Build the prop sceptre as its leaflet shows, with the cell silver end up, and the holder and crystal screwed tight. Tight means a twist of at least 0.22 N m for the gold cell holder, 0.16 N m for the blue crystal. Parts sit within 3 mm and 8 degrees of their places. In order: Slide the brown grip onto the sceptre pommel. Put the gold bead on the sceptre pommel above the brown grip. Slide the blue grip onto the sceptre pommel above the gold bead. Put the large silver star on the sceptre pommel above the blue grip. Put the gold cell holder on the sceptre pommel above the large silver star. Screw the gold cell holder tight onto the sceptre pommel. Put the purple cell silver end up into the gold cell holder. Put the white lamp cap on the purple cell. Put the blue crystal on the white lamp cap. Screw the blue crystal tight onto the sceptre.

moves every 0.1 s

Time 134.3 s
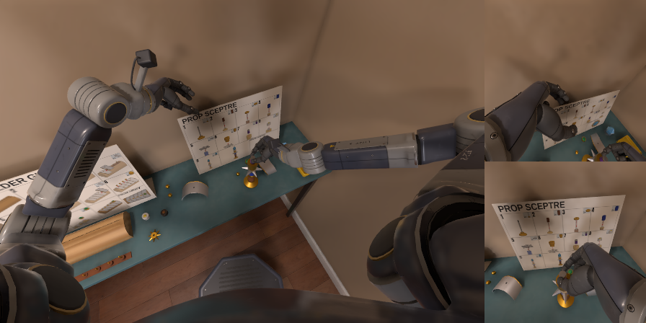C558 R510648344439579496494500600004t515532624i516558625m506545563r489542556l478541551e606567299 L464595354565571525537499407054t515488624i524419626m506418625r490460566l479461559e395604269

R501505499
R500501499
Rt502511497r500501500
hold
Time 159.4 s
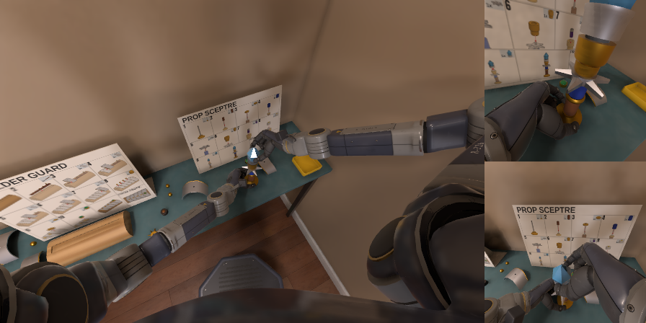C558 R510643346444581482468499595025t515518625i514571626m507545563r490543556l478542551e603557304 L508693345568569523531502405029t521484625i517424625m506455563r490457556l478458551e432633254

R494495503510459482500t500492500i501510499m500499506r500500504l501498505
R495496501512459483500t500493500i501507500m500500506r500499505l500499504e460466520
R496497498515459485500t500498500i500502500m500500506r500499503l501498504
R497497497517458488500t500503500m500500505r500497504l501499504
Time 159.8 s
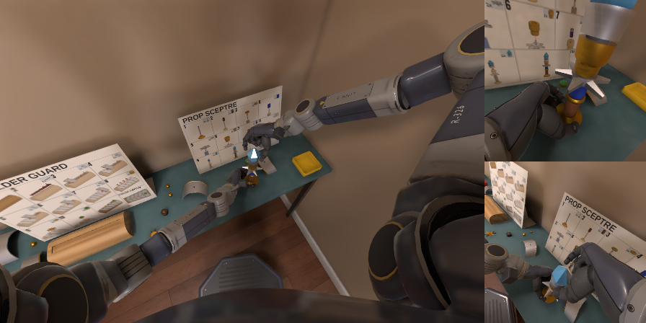C558 R509642345482595476418499558037t515510625i515581626m507544570r490542561l478540555e586540313 L508694345568569523531501405029t521484625i517424625m506455563r490457556l478458551e432633254

R498498497519458491500m500500504l501500504
R498499497519459494500r500499503
R499500498514459498500r500500502
R500501499507458500500l500500501
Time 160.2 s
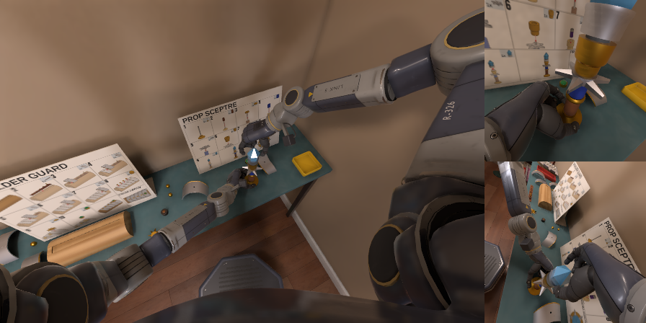C558 R509641345500600498400500497034t515513625i515581626m507544574r490540565l479539559e582541316 L508694345568569524531501405029t521484625i517424625m506455563r490457556l478458551e432633254

R501501500502459501500m500500501r500500501
R501501500500460501500
R501500500500466500500
R500500500500475500500
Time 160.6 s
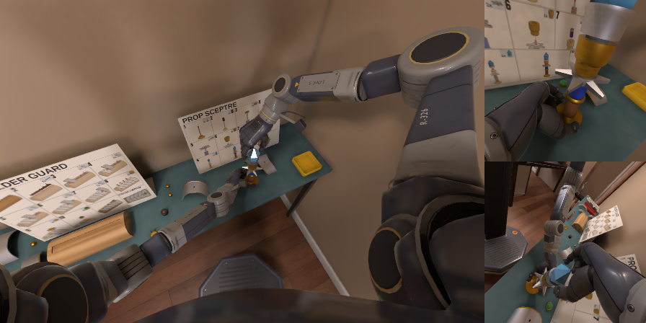C558 R509641345500600500415500447034t515513625i515580626m507544574r490540565l478539560e576550320 L508694345568569523531501405029t521484625i517424625m506455563r490457556l478458551e432633254

R500500500499487500500
R501500500499496500500
hold
hold
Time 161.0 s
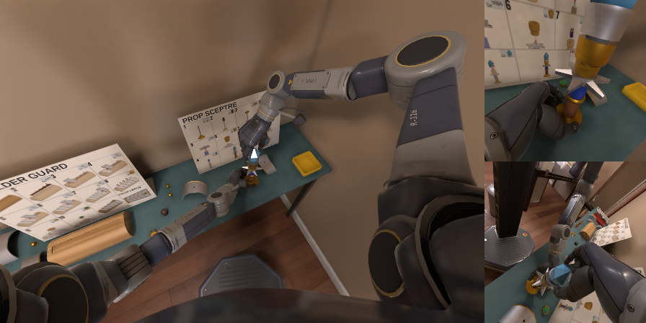C558 R509641344500600500426500433034t515513625i515580626m507544574r490540565l479539560e573551321 L508694345568569523531501405029t521484625i517424625m506455563r490457556l478458551e432633254

hold
hold
R500501500e504505499
Re509516499
Re514522497
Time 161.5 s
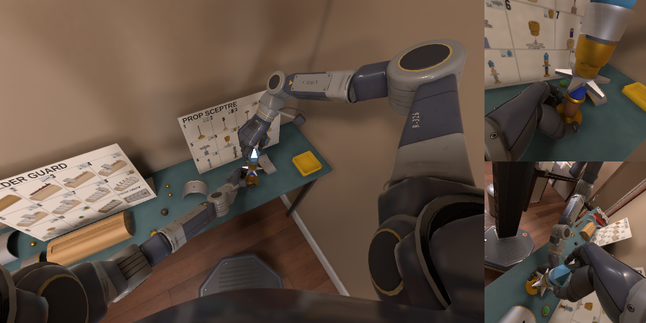C558 R509641344500600500426499433034t515513625i515580626m507544574r490540565l479539560e575554321 L508693345568569523531502405029t522484625i517424625m506455563r490457556l478458551e432633254

R501500501e515526496
Re511528496
Re511530494
Re508531494
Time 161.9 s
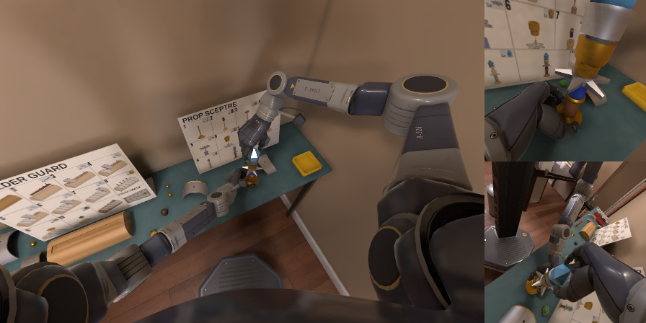C558 R509641344500600500425499433034t515513625i515580626m507544574r490540565l479539560e581566319 L508693345568569523531502405029t522484625i517424625m506455563r490457556l478458551e432633254

Re505530494
Re503530493
Re500531493
Re497532492
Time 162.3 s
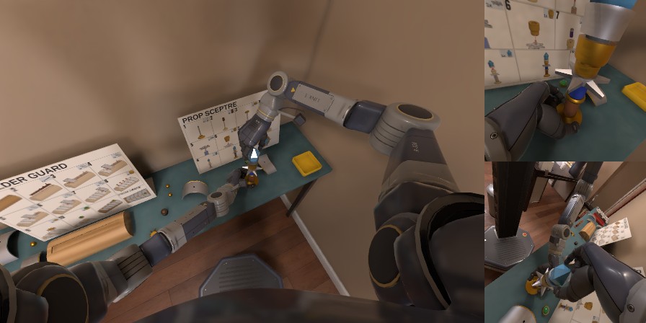C558 R509641345500600500425499433034t515513625i515580626m507544574r490540565l479539560e582579316 L508693345568569523531502405029t521484625i517424625m506455563r490457556l478458551e432633254

Re494532492
Re492531491
Re490530491
Re488528491
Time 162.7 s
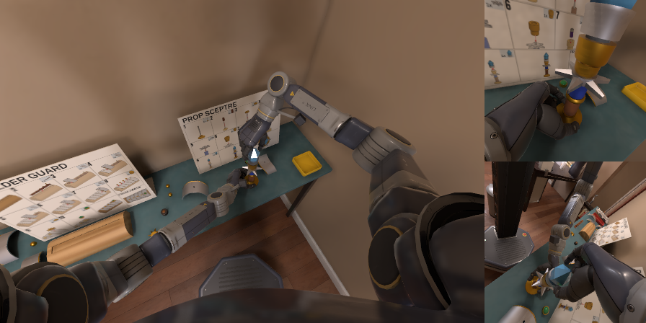C558 R509641345499600500425499434034t515513625i515580626m507544574r490540565l479539560e579593311 L508693345568569523531501405029t521484625i517424625m506455563r490457556l478458551e432633254

R500500500e485526492
Re483525491
R500501500e481523491
Rt500504500i500496500e482519492
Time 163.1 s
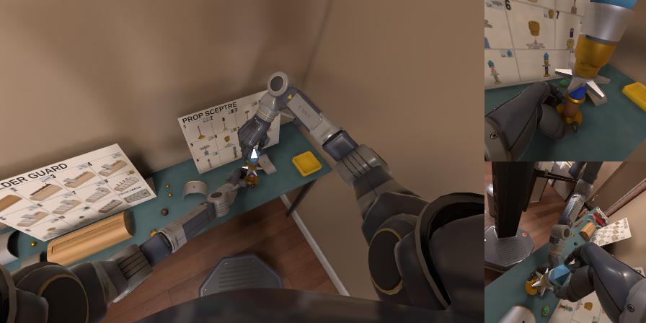C558 R509641344499600500425499434033t515513625i515580626m507544574r490540565l479539560e572604307 L508694345568569523531501405029t521484625i517424625m506455563r490457556l478458551e432633254

Ri500495500
R500501499t500505500i500495500
R501501500500501499500t500505500i500494500
R501501500500503500500t500499500i500494500
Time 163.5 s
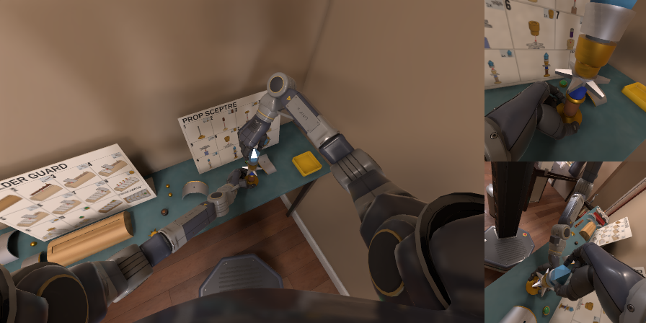C558 R509642344500600500425500434026t515518625i515574626m507544574r490540565l479539560e570607306 L508694345568569523531501405029t521484625i517424625m506455563r490457556l478458551e432633254

R500500500500508500500t500499500i500494500
R500500500500515500500i500494500e504512489
R501500501500529500500i500494500
R501501501500543500500i500494500
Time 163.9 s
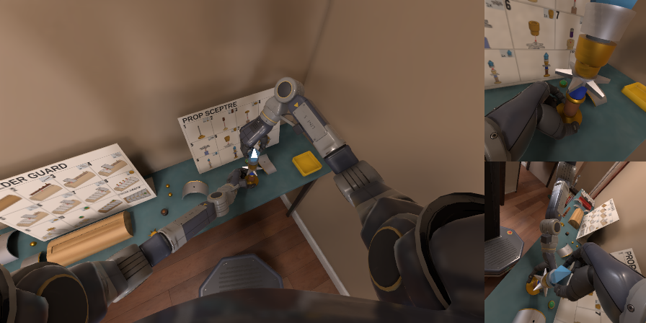C558 R509641344500600500407500463025t515516625i515568626m507544574r490540565l479539560e573612301 L508693345568569523531502405029t522484625i517424625m506455563r490457556l478458551e432633254

R501500501500550500500t501507499i501494498m500500499
R500500501500551500500t501513498i502489497m500500497r500501498l500500497e496531458
R501500501500550500500t502517497i503485495r500500497l501500497
R501500501500548500500m500500497r500500497
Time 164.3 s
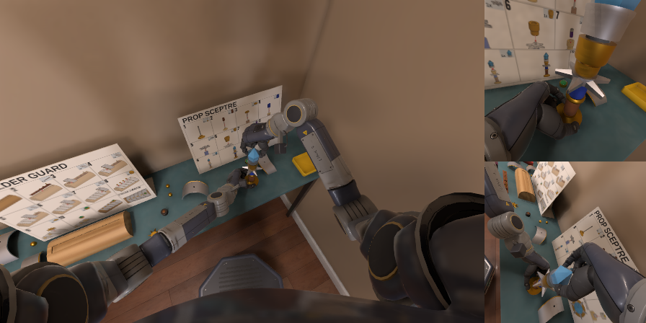C558 R509642345500600499407500537022t514518624i516568626m507544572r490540563l479539557e572625283 L508693345568569523531502405029t522484625i517424625m506455563r490457556l478458551e432633254

R500500500500536500500i502484495m500500497r500500497l501501498
R500499500500522500500m500500497r500500497l501501498
R500499499500515499500i501484496m500500497l500500498
R500499499500514499500m500500497r500500497l500500498
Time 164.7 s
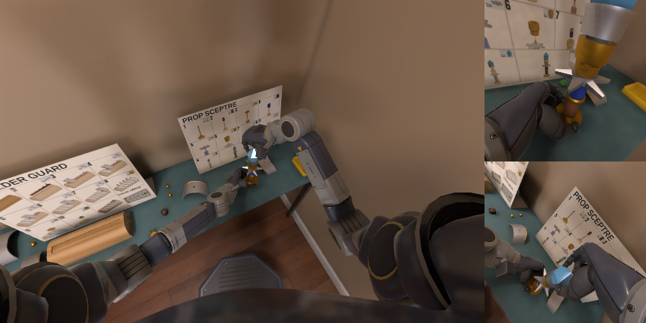C558 R509642345500600500426500567022t514519624i515568626m507544568r490540560l479540555e569629276 L508693345568569523531502405029t522484625i517424625m506455563r490457556l478458551e432633254

R500499500500514500500e489506491
R499498500501514500500t503515497m500500497r500501497l500501498e477509488
R500499500500514500500e465511484
R501500499499510500500m500500497l500501498e472507488
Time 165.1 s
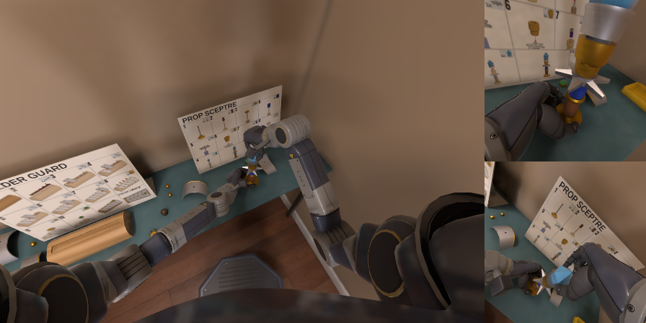C558 R509642345499600500442499581022t514519624i515568626m507544565r490541557l478541552e559633270 L508693345568569523531502405029t522484625i517424625m506455563r490457556l478458551e432633254

R501500499499504499500
Rm500501498r500501499l500501499
hold
hold
Rt501507499i501491498
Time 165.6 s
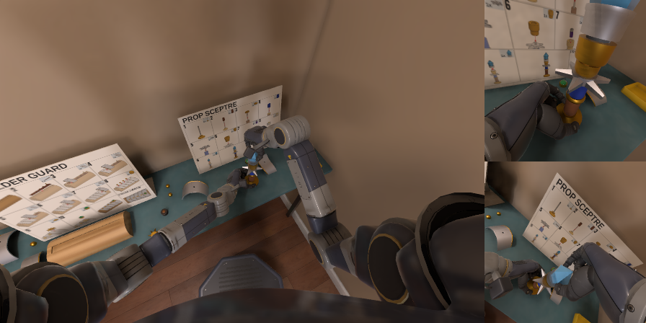C558 R509642345499600500444500583022t515519624i514568626m507545563r490542556l478542551e556633269 L508693345568569523531502405029t522484625i518424625m506455563r490457556l478458551e432633254

R500500499500497500500t499500500i500499500m500499501r500499500
R500500499500490500500t500498500i500501500
R500500500499481500500t500497500i500502500
R500500500499467499500t500496500i500503500
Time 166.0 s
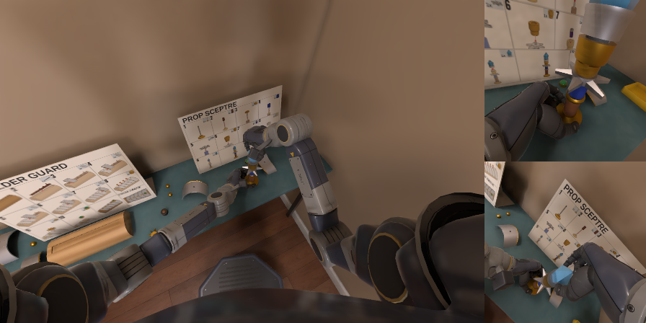C558 R509641345500600500432500573025t515517624i514571626m507544564r490541556l478542551e557633271 L508693345568569524531502405029t522484625i517424625m506455563r490457556l478458551e432633254

R501500500500455500500t500493500i500510499m500500502r500499502l500499502
R501500500500450501500t500495500i501510499m500499506r500499505l500499503
R501500500499449500500t500499500i501506499m500500506l501498505 L499514498
R501500501499449500500m499500506r500500503l500500503
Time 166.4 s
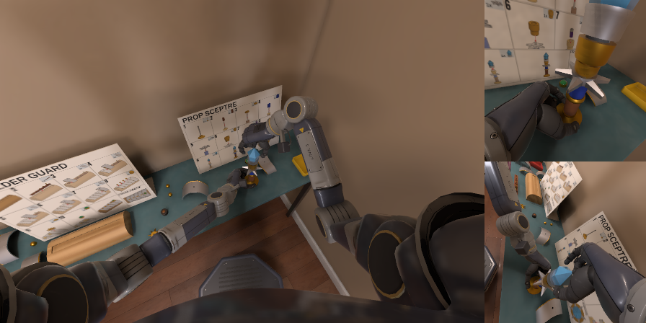C558 R509641344501600500401501511035t515512624i515581625m507544568r490540560l478540554e561627284 L508693345568569524531502405029t522484625i517424625m506455563r490457556l478458551e432633254

R500501500499449501500m499500506r499501504l501499505
R500501500500449501500l501499503e506469541
R500500500500449500500r500501503l501499503e511460543
R502500501500450500500r500500502e510451544
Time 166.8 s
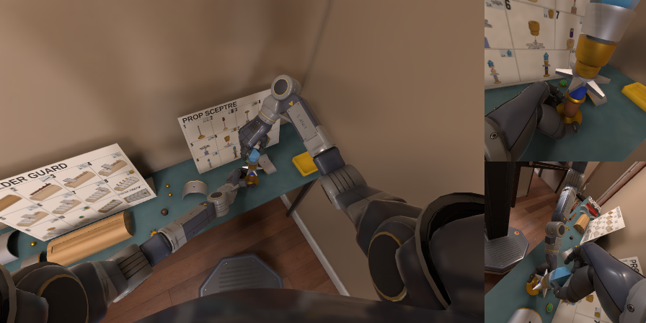C558 R509641344501600500422501438034t515513624i515580625m506544574r490540565l479539559e565613303 L508693345568569523531502405029t522484625i518424625m506455563r490457556l478458551e432633254

R502500501499450501500e502447541
R501500501499450501500t500501500e491446536
R501500501500450500500e482449530
R501501501500449500500e477449524
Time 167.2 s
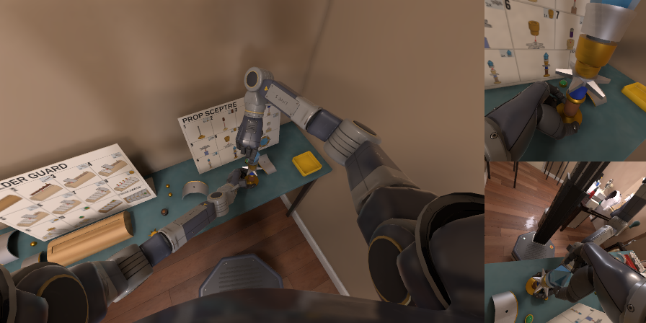C558 R509641344501600500486501401034t515513624i515580625m506544574r490540566l479539560e562590318 L508694345568569523531501405029t522484625i518424625m506455563r490457556l478458551e432633254

R502501501499449500500e473454518
R502500501499450500500e474455512
R501500501499451500500e474456508
R501501501499459500500e479462504
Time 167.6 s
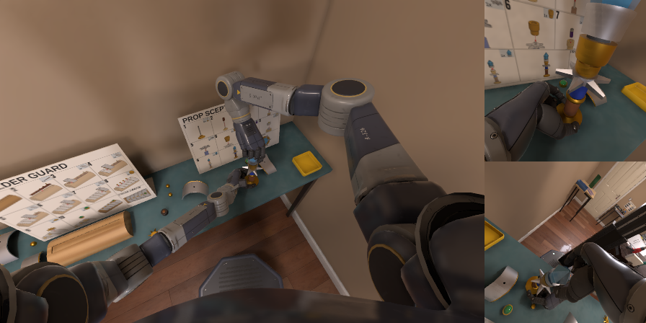C558 R509641344501600500558500419034t515513624i515580625m506544574r490540566l479539560e550570325 L508694345569569523531501405029t522484625i518424625m506455563r490457556l478458551e432633254

R502501501499469500500e487473501
R502501501500483500500
hold
hold
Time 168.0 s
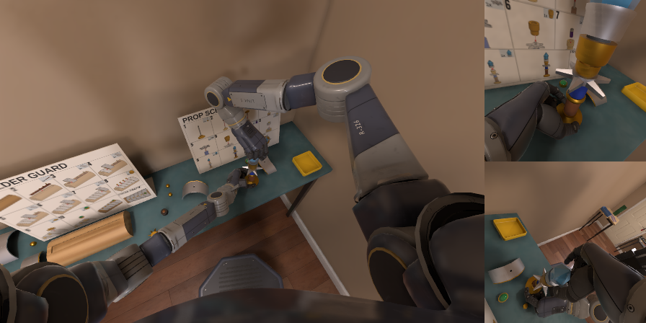C558 R509641344501600500579500439034t515513624i515580625m506544574r490540566l479539560e547563325 L508693345568569523531502405029t522484625i518424625m506455563r490457556l478458551e432633254

hold
R501500500
Rt500504500i500496500
R502501501t500505500i500495500
R502501502
R502501502500501500500t500504500i500496500
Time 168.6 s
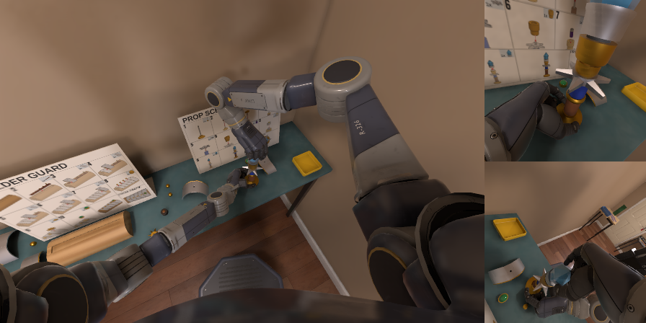C558 R510641344501600500579500439028t515517624i515577625m506544574r490540566l479539560e547563325 L508693345568569523531502405029t522484625i518424625m506455563r490457556l478458551e432633254

R501501501500503500500t500504500i500496500
R501501501499508500500t500504500i500496500
R501500501499516500500t500499500i500496500
R501500500500532500500i500496500
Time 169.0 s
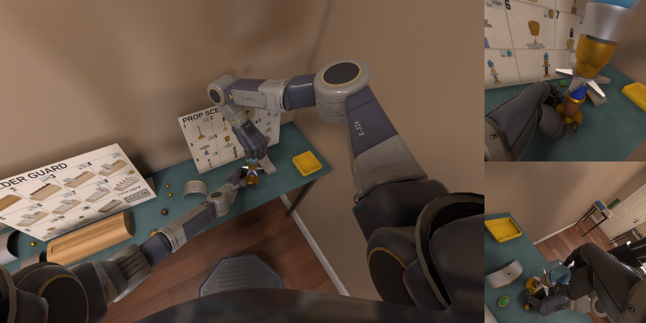C558 R510641344501600500570499429023t515519625i515572625m506544574r490540566l479539560e547564325 L508693345569569523531502405029t522484625i518424625m506455563r490457556l478458551e432633254

R501501500501546501500
R501501501501552501500t501505499
R501501501500554500500t501512498i500493498m500500498r500500498l500500498
R501501501500554500500t501517497i501487497m500500497r500500497
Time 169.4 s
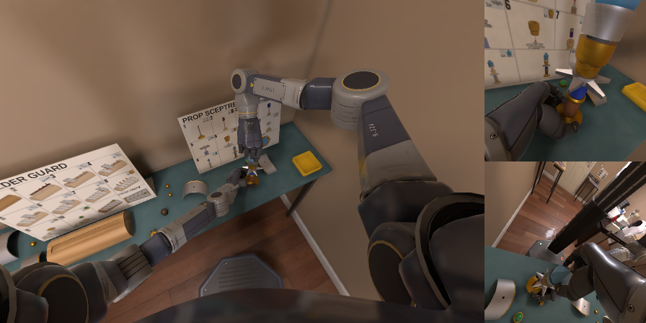C558 R509641344500600501514501401024t515518624i515572625m506544574r490540566l479539560e559568324 L508693345568569523531502405029t522484625i518424625m506455563r490457556l478458551e432633254

R501501500500554500500t502516497m500500497l501500497e549502490
R500500500500554501500i502486497m500500497r500500497
R500500500500553501500m500500497r500500497l501501497
R501500500501553501500m500500497
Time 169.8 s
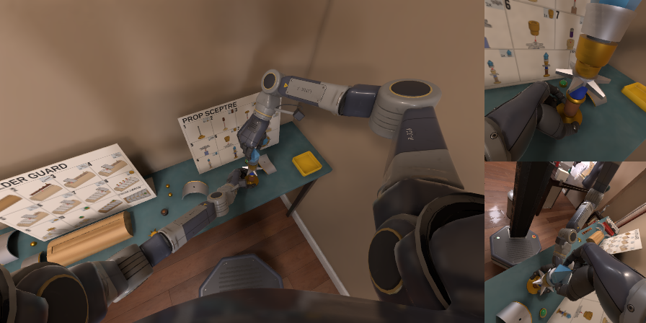C558 R509642344501600500430501429022t514520624i516571625m506544570r490540561l479540556e580569319 L508694345568569523531501405029t522484625i518424625m506455563r490457556l478458551e432633254

R501500500501554500500m500500497r500500497l500500498
R501500500500553500500m500500497l500500498
R501500500501551501500m500500497r500501497l500500498
R500500500501543501500
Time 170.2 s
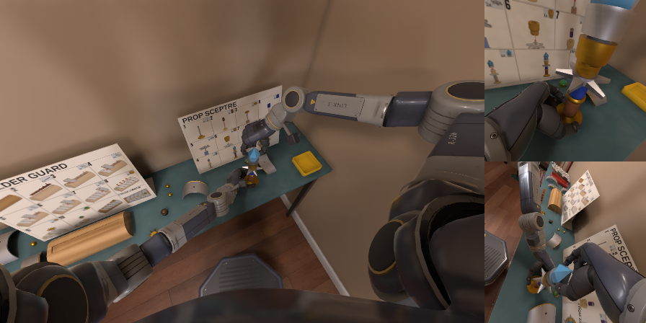C558 R509642345501600499400501491022t514521624i516571625m506544566r490540559l479540553e596562310 L508694345568569523531502405029t522484625i518424625m506455563r490457556l478458551e432633254

R500500500501533500500m500501497l500501498
R500500500500519500500
Rr500501499
Rt502510499i500491498l500501499
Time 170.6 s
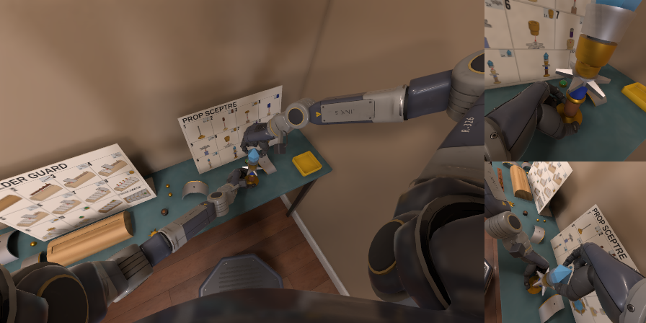C558 R509642345500600499405500532022t514520624i516571625m506545563r490541557l478541551e594549311 L508694345569569523531502405029t522484625i518424625m506455563r490457556l478458551e432633254

Rt502506499i500494499r499502499
Rm500500501r499501500l500500501
Rr500500501
Rm500500502
R500500499
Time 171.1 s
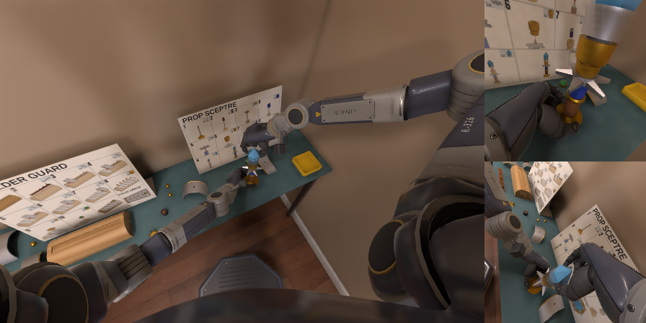C558 R509642344500600500405500532023t515520624i515572625m506545564r490542557l478541552e594549311 L508694345568569523531502405029t522484625i518424625m506455563r490457556l478458551e432633254

hold
Rt502507499
Rt502509499i501491498
Rt502510499i501490498m500500499r500501499
Rt501506499i501494499
Rt500501500i500499500m500500501r500499500
R500500500500496500500t500498500i500502500m500500501r500499501
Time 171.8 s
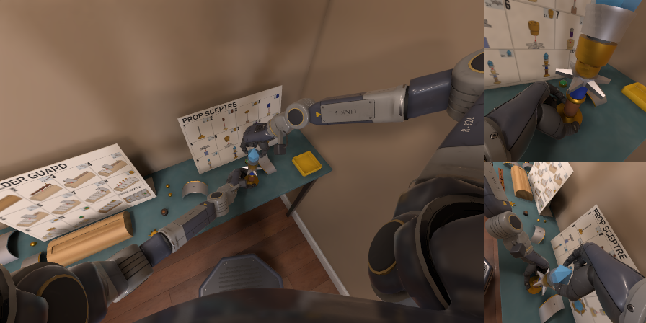C558 R509641344500600500405500531024t514519624i515572625m506545565r490542557l478541552e594549311 L508694345568569523531502405029t522484625i518424625m506455563r490457556l478458551e432633254

R500501500500488500500t501497500i500503500
R501501501500477500500t501496500i500504500
R501501501500465500500t501495500i500506500m500500502r500500502l500499501
R501501501500456500500t500497500i500505500m500499505r500498503l501498503
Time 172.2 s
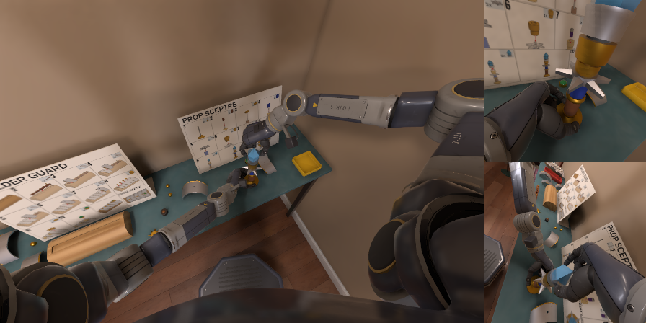C558 R509642344500600500400500499030t514515624i515576625m506545566r490542558l478541552e596562310 L508694345568569524531502405029t522484625i518424625m506455563r490457556l478458551e432633254

R500500501500451500500m500500506r500497504l501498503
R499500501499448500500m500500505r500498503l501498503
R499501500499448499500l500500504
R500501500500448499500m500499503r500500502
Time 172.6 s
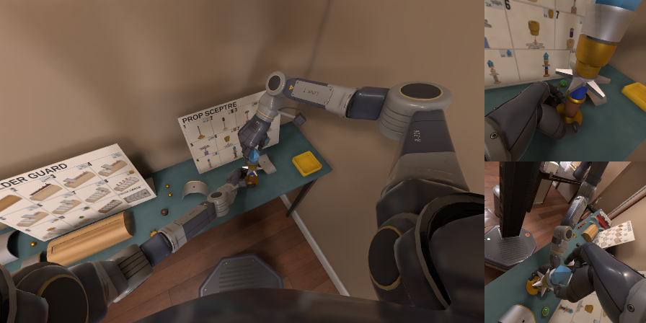C558 R509642344500600500428500430033t514514624i515579625m506544572r490539562l479538557e581569318 L508694345568569523531502405029t522484625i518424625m506455563r490457556l478458551e432633254

R501500500500448500500r500500502l500501503
R501500501500448499500
R501501501500448499500r500501502
R501501501500448499500
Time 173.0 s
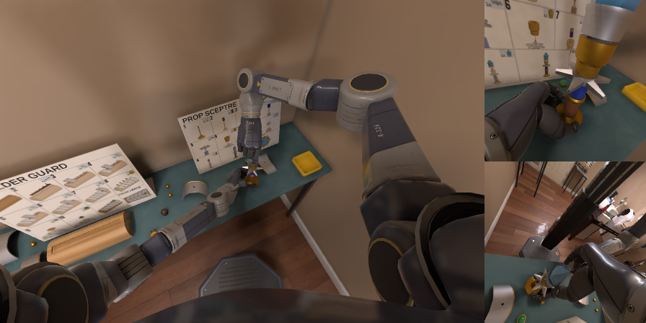C558 R509642344499600499508499400033t514514624i515579625m506543574r490539565l478539559e560569324 L508694345568569523531502405029t522484625i518424625m506455563r490457556l478458551e432633254

R501500502501448499500
R502500502501448499500r500501501
R502500502501448499500
R501500501500449499500
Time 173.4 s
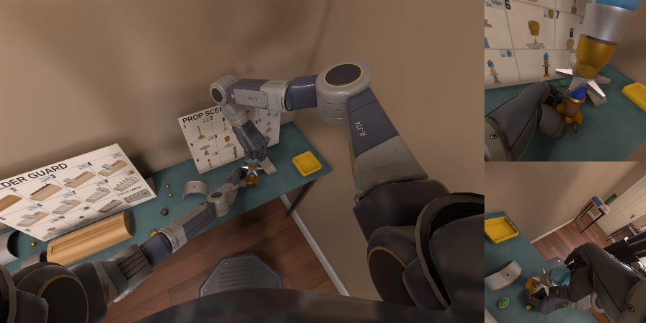C558 R510642344500600500576500435033t514514624i515579625m506543574r490540566l479539559e548564325 L508694345568569523531502405029t522484625i518424625m506455563r490457556l478458551e433633254

R501500501500449500500
R501500501500451500500
R501500501500460500500
R501500501500472500500
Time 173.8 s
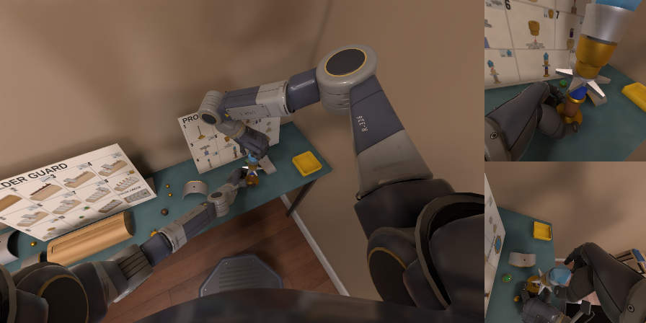C558 R510641344500600500600500496033t514514624i515579625m506543574r490541566l479539560e547558325 L508694345568569524531502405029t522484625i518424625m506455563r490457556l478458551e433633254

R501501501500486500500
hold
hold
R501500501t500502500i500498500
R501500502500501500500t500505500i500495500
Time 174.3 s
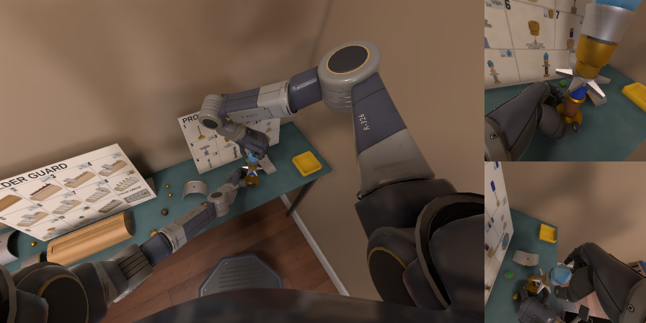C558 R510642344500600500600500503032t514514624i515579625m506543574r490541566l479539559e547556325 L508694345568569523531502405029t522484625i518424625m506455563r490457556l478458551e433633254

hold
R501501501500501500500t500505500i500495500
R501501500500502500500t500504500i500495500
R501500500500503500500t500504500i500495500
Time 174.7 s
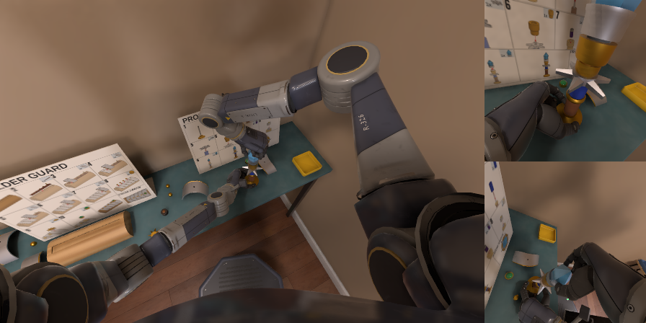C558 R510642345501600500600499501023t515520624i515573625m506543574r490541566l479539559e547557325 L508694345568569523531502405029t522484625i518424625m506455563r490457556l478458551e432633254

R501500501500508500500t500504500i500495500
R501500501500515500500t500502500i500498500
R501500500500530500500t502507499i501493499m500500499r500500499l500500499
R501501500500545500500t503513497i502488497m500500497r500500497l501500497
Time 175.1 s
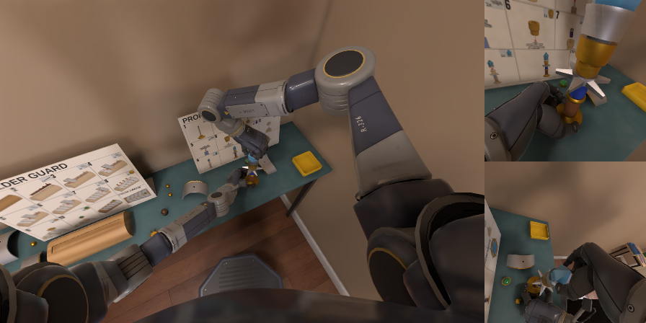C558 R510641344501600500597499475022t514520625i515571626m506543574r490541566l478539559e546559325 L508694345568569523531502405029t522484625i518424625m506455563r490457556l478458551e432633254

R500501500500551500500t503515497i502486497
R501501500500551501500t502516497i501485497m500500497r500500497
R501501501500551501500t502515497m500500497r499500497l500500498
R501500501500552500500m500500497l500500498
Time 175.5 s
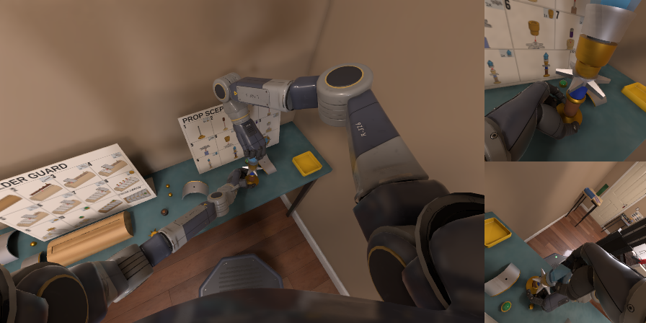C558 R510642344500600500552500414020t514522624i515570626m506543570r490540562l479540556e550566325 L508694345568569523531502405029t522484625i518424625m506455563r490457556l478458551e433633254

R501501500501552500500m500500497r500500497l500500498
R501501500501552500500m500500497r500501497l501501498
R501501500500551500500
R500501500500551501500m500500497r500501497l500501498
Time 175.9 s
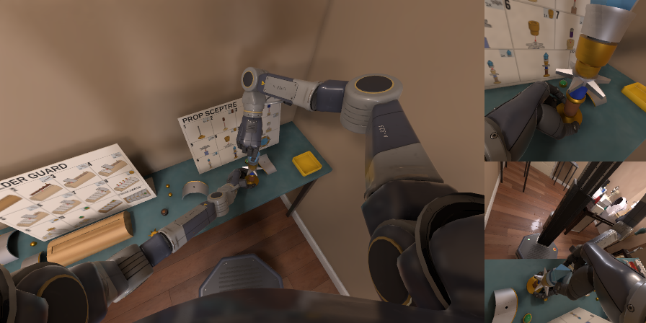C558 R509642344501600500476500403020t514521624i515570626m506543566r490541559l479540553e565570323 L508694345568569523531502405029t522484625i518424625m506455563r490457556l478458551e432633254

R500501500501552501500
R501501500501552500500e550497482
R501501501500552500500m500501499r500501499l500501499
R500501501500552500500
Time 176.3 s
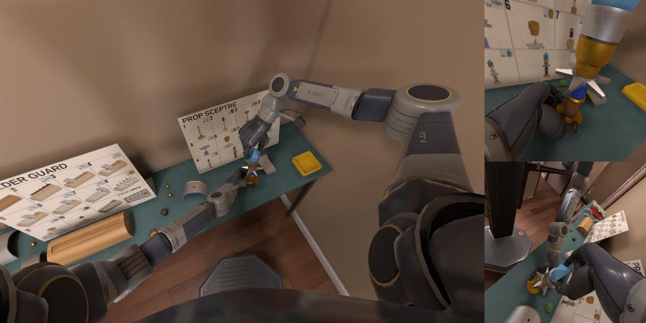C558 R509642345501600500414501448020t514521624i515570626m506544564r490542557l478541552e586569316 L508694345568569523531502405029t522484625i518424625m506455563r490457556l478458551e432633254

R500501500501551500500
R501501500501549500500
R500501500501541501500
R500500500501531501500
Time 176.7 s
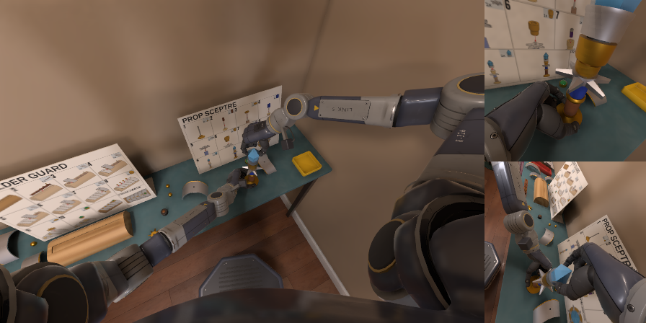C558 R509642345500600500401500517021t514521624i515570626m506544563r490542556l478542551e596558310 L508694345568569524531502405029t522484625i518424625m506455563r490457556l478458551e432633254

R500500500500518500500
hold
R500500500500501500500
hold
